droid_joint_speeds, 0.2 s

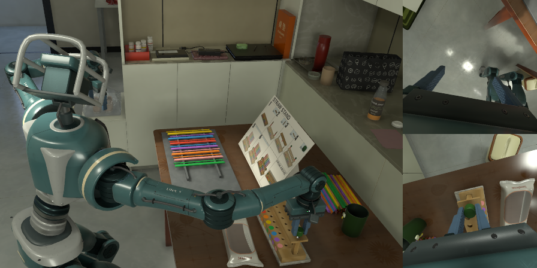R joints 93 65 -90 51 -91 93 -74, 484 -596 895, 0 0 -100, -86 51 0, 25. L joints 2 103 8 110 106 -94 21, 353 441 972, 0 0 -100, 0 -100 0, 110. Torso joints 303. Base. Camera -355 -1002 1766, 59 62 -52, 74 -67 4

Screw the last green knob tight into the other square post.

[-0.06, 0.00, 0.00, 0.00, 0.02, -0.06, 0.00, 1.00, 0.00, 0.00, 0.00, 0.00, 0.00, 0.00, 0.00, 0.00, 0.000, 0.000, 0.000, 0.00]
